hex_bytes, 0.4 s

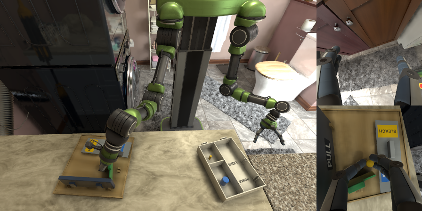R -225 600 296, -45 87 21, 11 -19 98, 10, tips 0 -15 146, 12 9 147, -12 15 147. L 713 861 543, 8 79 -61, -90 32 29, 126, tips 0 75 145, 12 -74 147, -12 -74 147. Camera 1643, 0 70 71, 100 0 0

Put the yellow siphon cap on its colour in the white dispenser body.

7FA7FD805800800800FFF8008607EB8007EE7F18007BE7EB800800800800800800000800800800800800800800800800
